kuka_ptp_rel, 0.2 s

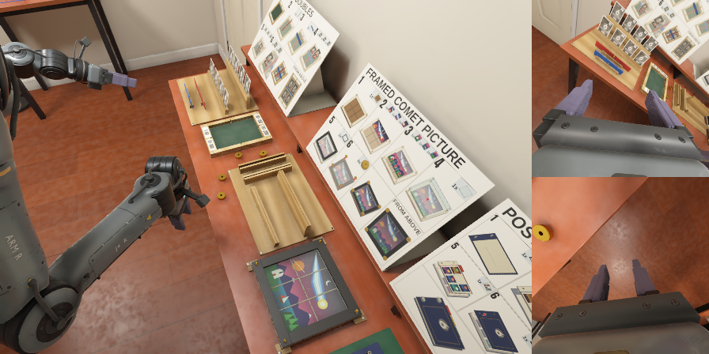R joints -24 13 -20 108 -22 -81 -80, 241 -153 32, 0 0 -100, -82 -58 0, 42. L joints -38 32 8 115 -18 -12 -128, 394 327 172, 80 -26 -53, -8 -94 34, 94. Torso joints 605. Base. Camera 77 -654 807, 44 45 -78, 71 -70 -1

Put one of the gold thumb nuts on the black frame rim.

SET_base({forward 54.0, left 0.1, turn_left 0.02})
